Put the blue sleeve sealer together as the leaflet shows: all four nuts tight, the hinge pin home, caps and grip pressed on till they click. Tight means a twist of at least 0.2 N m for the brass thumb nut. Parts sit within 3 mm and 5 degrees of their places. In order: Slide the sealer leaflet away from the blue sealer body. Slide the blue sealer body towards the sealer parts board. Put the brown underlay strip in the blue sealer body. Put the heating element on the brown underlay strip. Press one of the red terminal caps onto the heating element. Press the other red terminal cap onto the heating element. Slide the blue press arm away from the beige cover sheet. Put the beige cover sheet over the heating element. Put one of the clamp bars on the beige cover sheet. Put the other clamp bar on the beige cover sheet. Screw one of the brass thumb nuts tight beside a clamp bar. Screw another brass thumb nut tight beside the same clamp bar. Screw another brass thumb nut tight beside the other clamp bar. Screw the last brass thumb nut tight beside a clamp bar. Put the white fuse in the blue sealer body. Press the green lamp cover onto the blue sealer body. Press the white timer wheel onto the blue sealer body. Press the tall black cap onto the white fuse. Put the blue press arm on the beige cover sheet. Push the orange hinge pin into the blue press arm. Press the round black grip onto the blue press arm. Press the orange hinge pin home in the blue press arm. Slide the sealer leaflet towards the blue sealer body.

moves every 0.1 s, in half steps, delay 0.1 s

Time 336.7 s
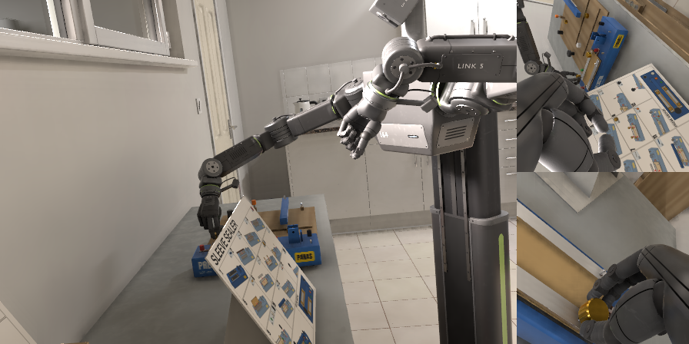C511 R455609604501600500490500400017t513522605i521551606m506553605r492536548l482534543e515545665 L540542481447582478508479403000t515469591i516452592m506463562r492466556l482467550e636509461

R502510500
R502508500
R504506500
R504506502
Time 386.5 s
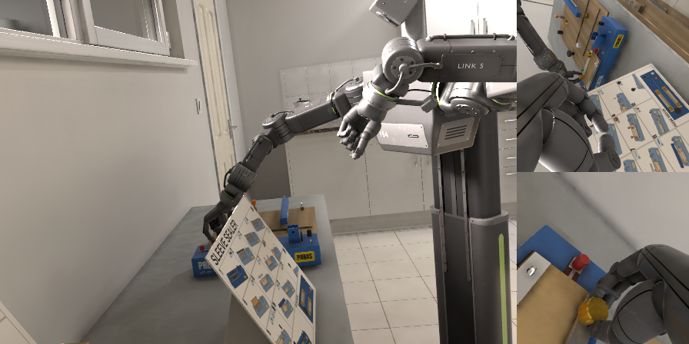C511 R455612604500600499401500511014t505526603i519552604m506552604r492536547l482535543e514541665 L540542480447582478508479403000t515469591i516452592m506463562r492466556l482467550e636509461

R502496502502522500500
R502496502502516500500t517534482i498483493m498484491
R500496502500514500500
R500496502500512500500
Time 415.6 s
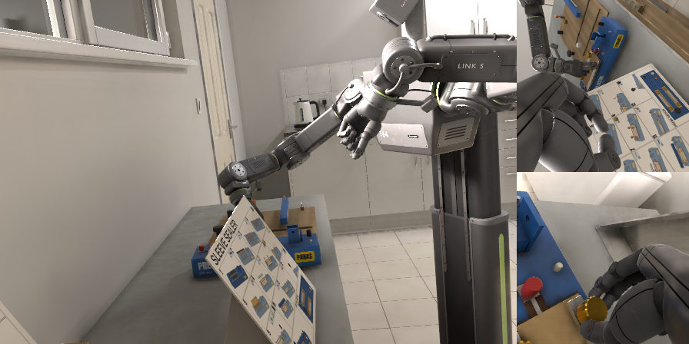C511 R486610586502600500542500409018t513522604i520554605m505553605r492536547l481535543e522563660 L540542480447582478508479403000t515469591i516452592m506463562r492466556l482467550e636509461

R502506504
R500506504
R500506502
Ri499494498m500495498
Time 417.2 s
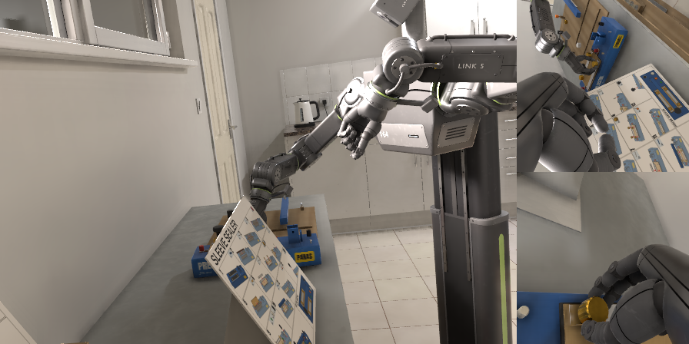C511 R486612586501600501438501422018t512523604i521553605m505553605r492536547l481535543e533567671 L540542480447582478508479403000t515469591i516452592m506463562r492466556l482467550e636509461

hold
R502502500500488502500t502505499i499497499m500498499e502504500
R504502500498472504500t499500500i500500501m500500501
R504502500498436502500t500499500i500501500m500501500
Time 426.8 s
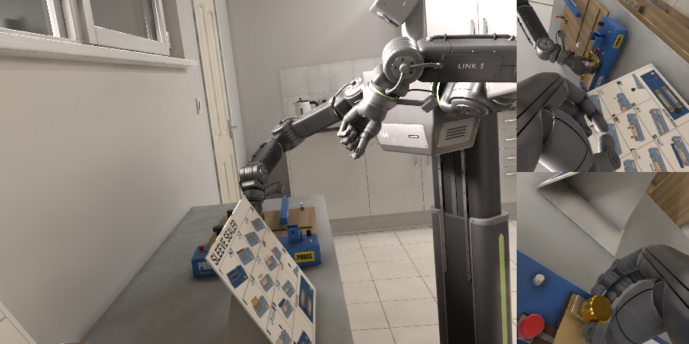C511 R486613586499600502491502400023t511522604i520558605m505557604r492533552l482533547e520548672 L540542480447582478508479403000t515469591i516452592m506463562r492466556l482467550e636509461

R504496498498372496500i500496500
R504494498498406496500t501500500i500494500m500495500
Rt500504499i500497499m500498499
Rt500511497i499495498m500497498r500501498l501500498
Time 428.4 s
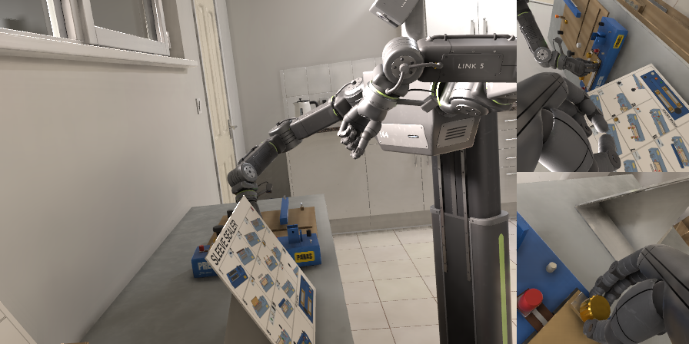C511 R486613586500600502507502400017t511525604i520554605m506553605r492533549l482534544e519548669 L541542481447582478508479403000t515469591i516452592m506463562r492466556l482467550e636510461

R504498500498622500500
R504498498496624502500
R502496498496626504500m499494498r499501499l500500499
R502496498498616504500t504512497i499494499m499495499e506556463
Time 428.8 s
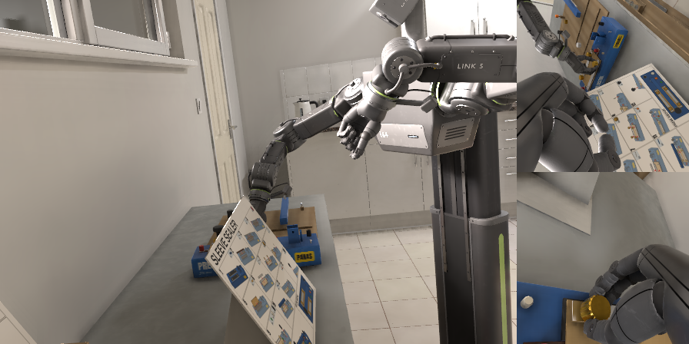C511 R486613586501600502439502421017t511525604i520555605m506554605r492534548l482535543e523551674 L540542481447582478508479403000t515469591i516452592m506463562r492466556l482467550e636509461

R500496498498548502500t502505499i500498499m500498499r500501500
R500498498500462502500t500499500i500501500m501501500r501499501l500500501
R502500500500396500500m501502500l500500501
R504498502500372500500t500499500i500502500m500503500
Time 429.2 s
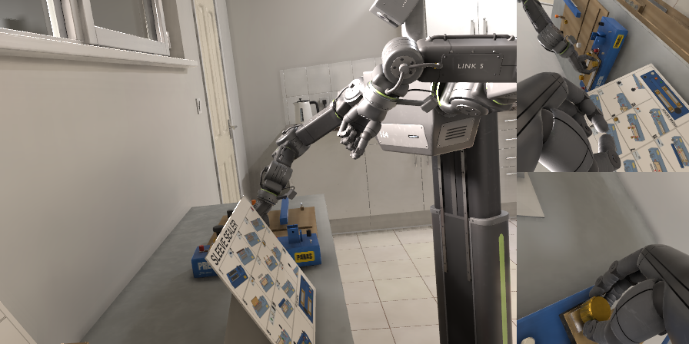C511 R486613586501600500415501447019t510523604i520555605m505554605r492535548l482535543e524555671 L540542480447582478508479403000t515469591i516452592m506463562r492466556l482467550e635509461

R502498502498370500500t500499500i500503500m500502500e472440501
R496496502498376500500t500498500i500502500m500502500
R494496503498376500500
R498494500498370498500t500498500
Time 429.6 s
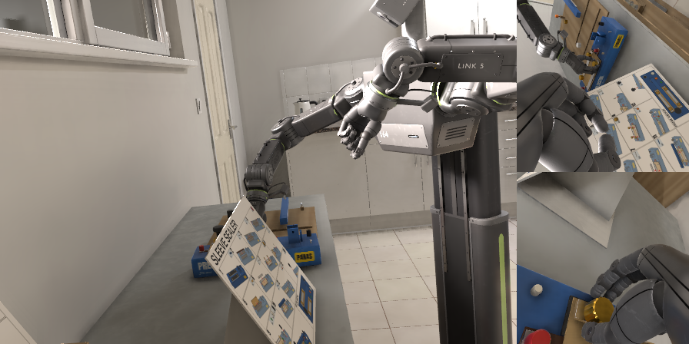C511 R487613586500600502475502403023t511522604i520558605m506558605r492534548l481535544e520546673 L540542481447582478509479403000t515469591i516452592m506463562r492466556l482467550e636509461

R502494498498362498500t502506500i500496500m500496500r499500507l501498506
R504496498498360496500t502506500e458516400
R504496498i500495500m500495500
R504496500500498498500t501499500i499500500m500495500e493490495
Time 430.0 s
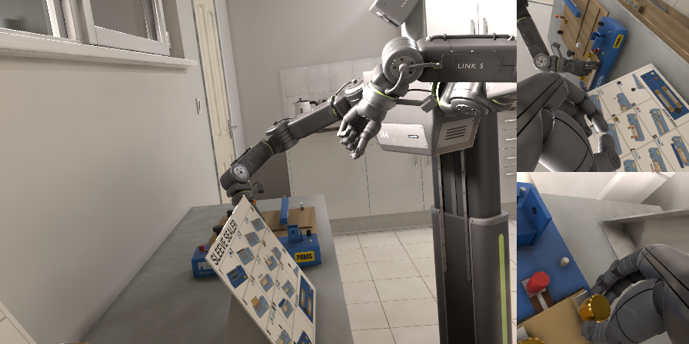C511 R486613586499600501551501414020t512524605i520556605m506556605r492534553l482533548e515548661 L540542481447582478508479403000t515469591i516452592m506463562r492466556l482467550e636509461

R504498502500580500500t500507498i499497499m500499499e519484556
R502498504500624500500t500514496i499495499m500498499r500500498l500500498
R503498506498632500500t501518494i499493498m499497498
R504498502498624500500t503516495m499495498r500500498
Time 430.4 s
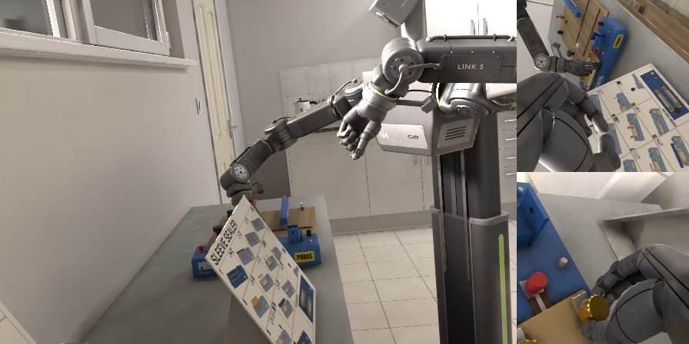C511 R486613586499600502532502405018t511524604i520555605m506554605r492534555l482533549e516546665 L540542480447582478508479403000t515469591i516452592m506463562r492466556l482467550e636510461

R504498500496614500500i499492498m499493498r500500498l501500498e518484536
R506498497496612500500t504514496i499491497m500493497r500500498
R504498498496616500500r500500498l501500498
R504496498498624502500i499492498r500500498l500500498
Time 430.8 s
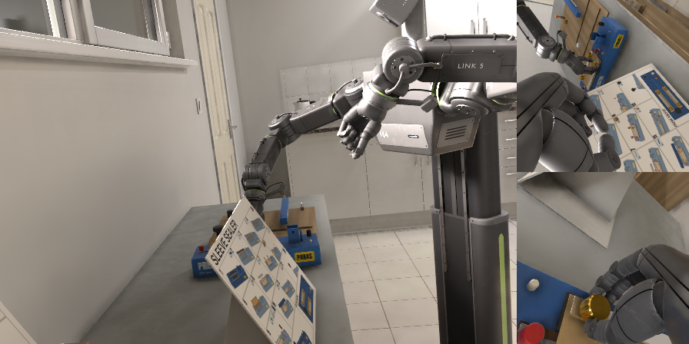C511 R486613586500600502462502407016t510526604i520555605m505554605r492534552l483533547e519543673 L540542480447582478508479403000t515469591i516452592m506463562r492466556l482467550e636509461

R502496498498632502500t505514496i499493498m500494498
R502496498498582504500t503507498i499497499m500497499
R502496498498494504500t500500499i499500500m499500500r500500501l500500501e498496500
R502498498500414502500t500499500i500501500m500501500
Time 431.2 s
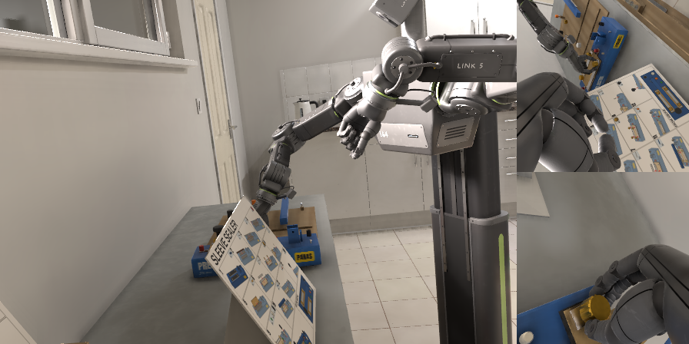C511 R487613586501600500412501453017t509525604i520554605m505554605r492534550l482533545e521552670 L540542481447582478508479403000t515469591i516452592m506463562r492466556l482467550e636509461

R502498500500376500500t501499500i500502500m500502500
R502496502498374498500t500499500i501503500m500502500e476436503
R498496502498382500500t500498500i500503500m500503500
R496496502498388500500i500501500
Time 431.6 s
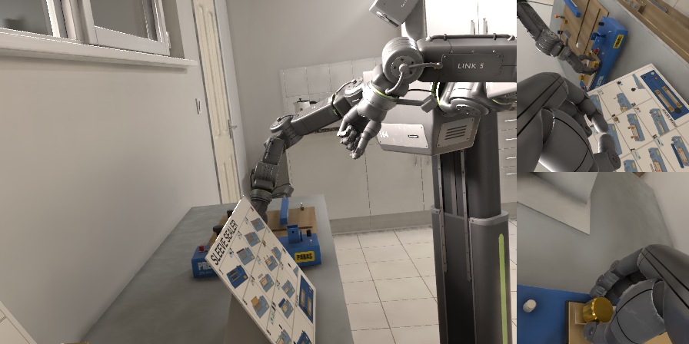C511 R487613586501600502453502412021t510523604i520557605m505557605r492534551l482533546e520544673 L540542481447582478508479403000t515469591i516452592m506463562r492466556l482467550e636509461

R496496500498382500500
R500496498498372498500t503502500i500498500m501498500r500500504l500500504
R504496498498364496500t503505500i500495500m500496500
R506496497498364496500m500496500e464520401
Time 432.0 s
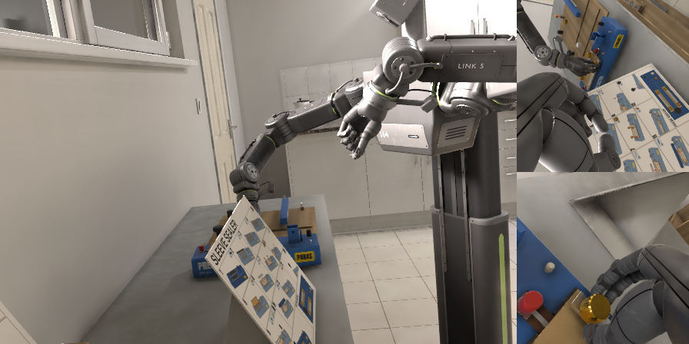C511 R486613586499600502520502402024t510521604i520558605m505558605r492534552l482533547e515542667 L540542480447582478508479403000t515469591i516452592m506463562r492466556l482467550e636509461

R506496499498400496500t501501500i500501500m500495500
R504496500500446498500t500502500i500499500m500499500
Rt500508498i499496499m500498499r500500499l500500499
Rt501514496i499492498m500497498r500500497l500500498
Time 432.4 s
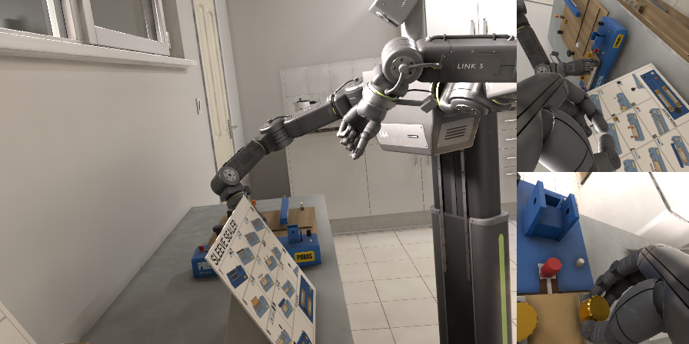C511 R486612586500600499574500433020t513522605i520556605m505554605r492534555l482533550e511545654 L540542480447582478508479403000t515469591i516452592m506463562r492466556l482467550e636509461

R504498502500498500500t501511497i499495499l501500498
Rt501512497i499494499m500496499l501500498
Rt501513496i499494498r500500498l501500498
R504498500500502500500t501515495i499492497m500495498r500500498
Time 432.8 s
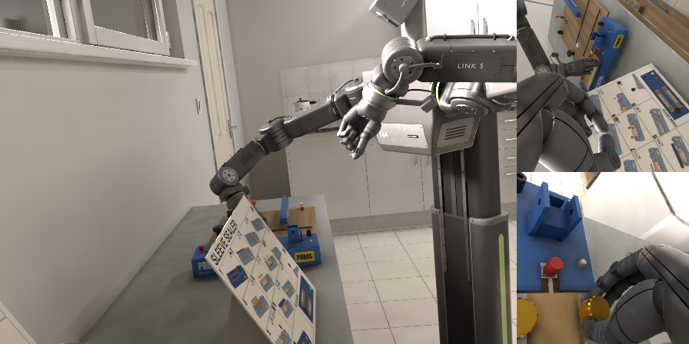C511 R486612586500600500575500434017t512524604i520554606m505553605r492534552l483533548e510545654 L540542480447582478508479403000t515469591i516452592m506463562r492466556l482467550e636509461

R502498502500510500500i499493498r500500498l500500498
R502498502500526500500r500500498l500500498
R502498502500556500500r500500498
R502498500500586500500t502513497i499494499m500496499r500500498l500500498
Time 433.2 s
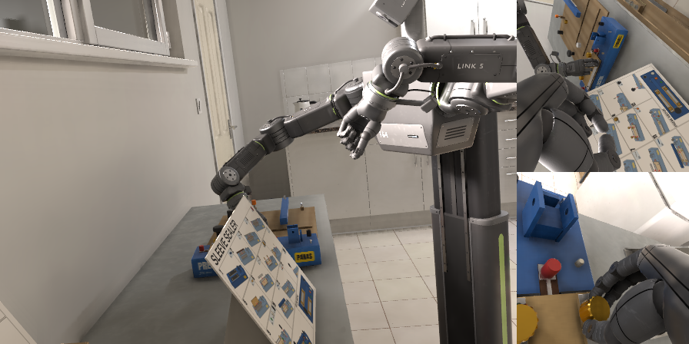C511 R486612586500600500569500428017t511524604i520554605m505553605r492533550l482533545e511545655 L540542480447582478508479403000t515469591i516452592m506463562r492466556l482467550e636509461

R502498502500608500500t503511497i499495499m500497499r500501498e527480573
R502498502498616502500t503513497m500496499l500501499
R500498502498614502500t503515496i499493498m499495498l500501499
R502498502498610500500r499501499
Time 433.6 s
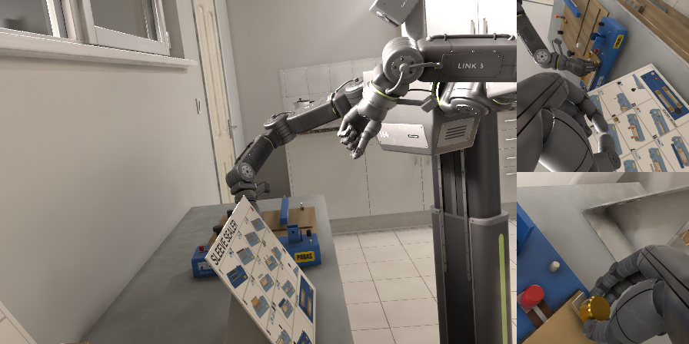C511 R486612586499600502514502401017t511524604i520554606m506554605r492534548l482534544e515542666 L541542481447582478508479403000t515469591i516452592m506463562r492466556l482467550e636509461

R504500500498608500500l500501499
R504498500498610500500t503514496
R502498500496614502500r500501499
R500498500496618502500
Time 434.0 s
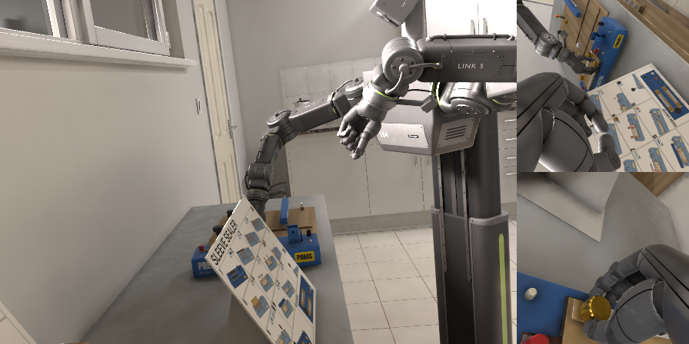C511 R487613586501600502451502413017t510525604i520554606m504554605r491535547l482535543e518540672 L540542480447582478508479403000t515469591i516452592m506463562r492466556l482467550e636509461

R500498500498618504500
R500498500500618502500r500501500
R500498498500568502500t502507498i499496499m500497499
R500498498500488502500t499500500i500501500m500501500r500499500
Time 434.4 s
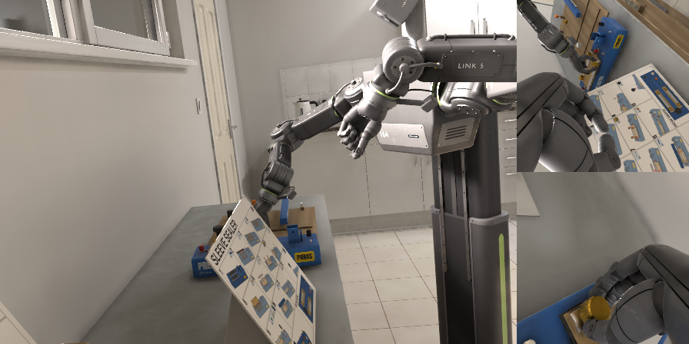C511 R487612586501600500407501464017t511525604i520554606m505554605r492536547l482535543e520550669 L541542481447582478508479403000t515469591i516452592m506463562r492466556l482467550e636509461

R500498500502416502500t500499500r500499500
R502500502502380500500t501500500i500503500m500503500
R502498504500374500500t500499500i500503500m500503500e488438521
R500498502498382500500t500498500i500504500m500503500
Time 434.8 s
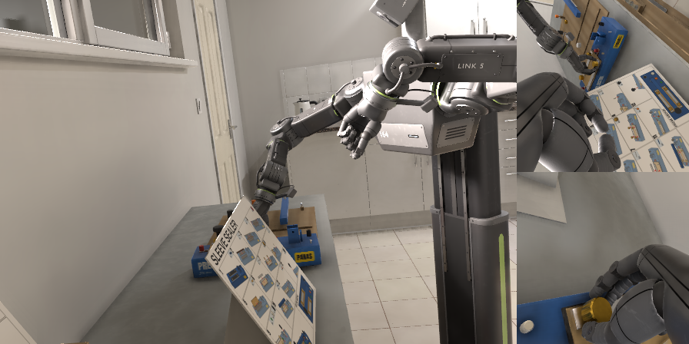C511 R487613586501600502431502428021t511522605i520556606m504556605r492535547l482535543e520547672 L540542481447582478508479403000t515469591i516452592m506463562r492466556l482467550e636509461

R496496502498390500500
R494496503498394500500m500501500
R496496500498394500500t501499500r500499503l500499501
R500496500498388498500m501500500l500498504e476514448
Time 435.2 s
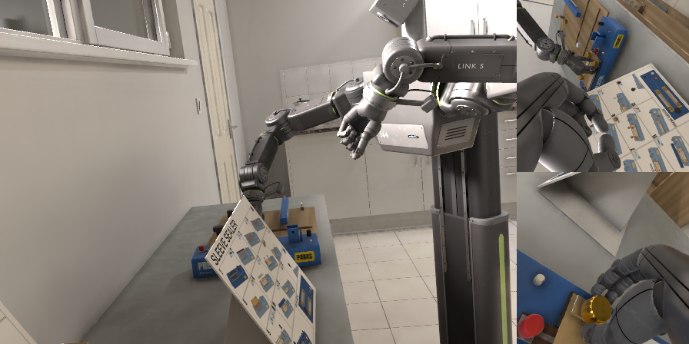C511 R486613586499600502490502401026t511521604i520559606m504558605r492535547l482535543e517539671 L540542480447582478508479403000t515469591i516452592m506463562r492466556l482467550e636510461

R504496498498380498500t502502500i500498500r500499506l501498507
R504496498498372496500t501506500i500494500m501496500r500500507
R504496498498368496500e464516395
R504496498500422498500i500494500m500496500r500500503
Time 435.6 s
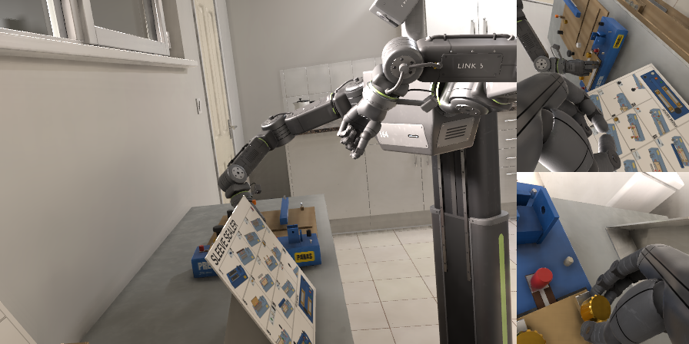C511 R486613586499600501558501418021t512523605i520557606m505557605r492534554l482533549e513542661 L540542481447582478508479403000t515469591i516452592m506463562r492466556l482467550e636509461

R502496500500506500500t500502499i500498499m499500500
R502498502500582500500t499509498i499497499m500498499r500500499e517484560
R502498504500620500500t500515496i499495498m500496498r500500497l500500498
R502498502498624500500t501513496
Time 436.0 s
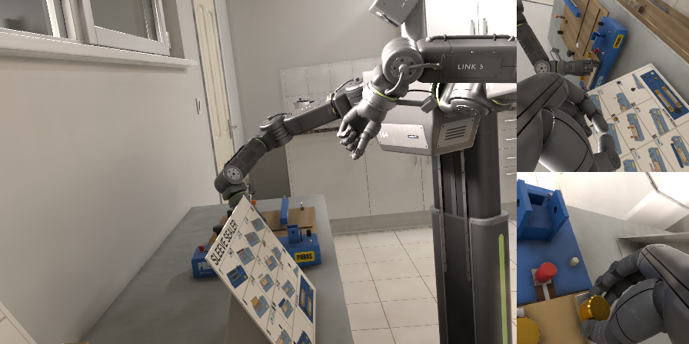C511 R486613586499600501554501416019t512524605i520555606m505555605r492534555l482533550e511542658 L540542480447582478508479403000t515469591i516452592m506463562r492466556l482467550e636510461

R502498500498616500500t503513496i499493498m500496498
R502496500498606500500t504514495i498491497m500494498r500500498l501500498
R502496500498598500500r500500498e509472527
R504496500496594500500r500500498l501500498
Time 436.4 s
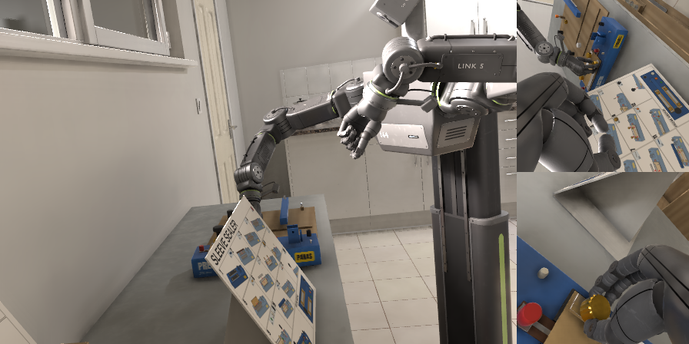C511 R486613586500600502488502401017t511525604i520555605m506554604r492534552l483533547e515537669 L540542480447582478508479403000t515469591i516452592m506463562r492466556l482467550e636510461

R504496498496594500500t504514496r500500498l500500498
R504496500498606500500
R502496500498620502500t506514496i499492498r500500498l500500498
R500496498498630502500e495556460
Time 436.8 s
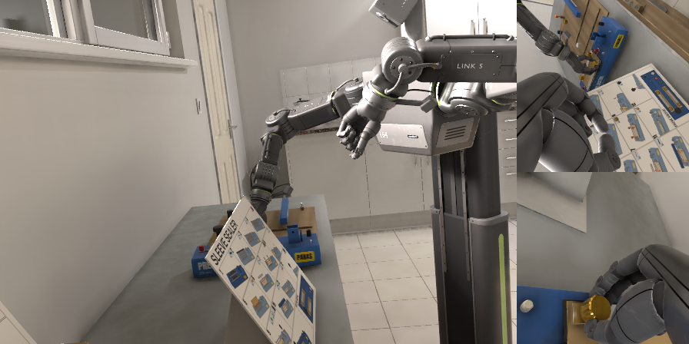C511 R487613586501600501435502424017t510525604i520555605m506554604r492534550l482533545e517539672 L540542481447582478508479403000t515469591i516452592m506463562r492466556l482467550e636510461

R500496498498614504500t504510498i499494499m499497499
R500496498500538502500t500503500i499498500m500499500r500500501l500500501
R502496498502454502500t499500500i500501500m500501500
R502498500502394500500t500500499i500502499m501502500e504454536
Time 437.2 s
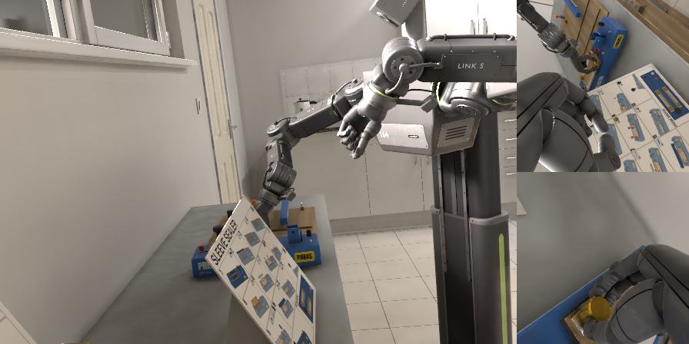C511 R486613586500600500407500464018t510523605i520555606m505554605r492534549l482533544e517547667 L540542480447582478508479403000t515469591i516452592m506463562r492466556l482467550e636509461

R502498502500376500500t500500499i500503499m500503500
R500498504498384500500t500499499i500504500m500502500e487438508
R498496502498398500500m500502500
R496496502498410500500t500499500
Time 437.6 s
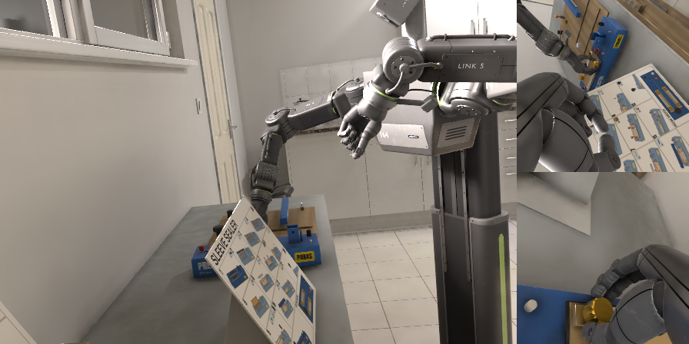C511 R487613586500600501452501412023t510522604i520558605m505558605r492534550l482533545e517538672 L541542481447582478509479403000t515469591i516452592m506463562r492466556l482467550e636510461

R496496502500414500500
R498498500500412500500t501499500r500500501l500500501
R502498500498404498500r500500502l500500502
R504498500498392498500t502499500l500500503
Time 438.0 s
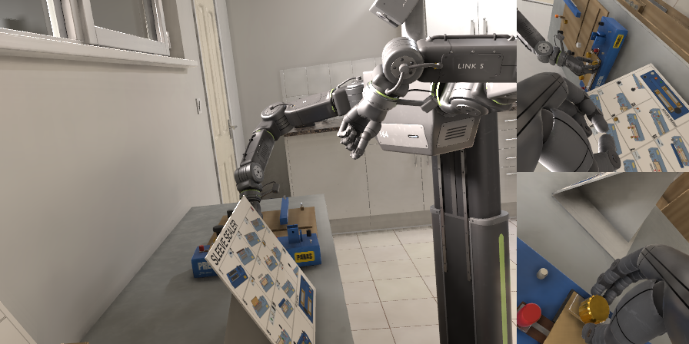C511 R486613586499600502502502400025t511521604i520559605m506558605r492534551l482533546e514533668 L540542480447582478508479403000t515469591i516452592m506463562r492466556l482467550e636509461

R504496500498380498500t502503500i500496500m500497500r500500505l500500504
R504498498500370498500i500495500m500496500e469524405
R504498500500380498500i500495500m500496500
R502496500500420500500t500498500i500495500m500496500
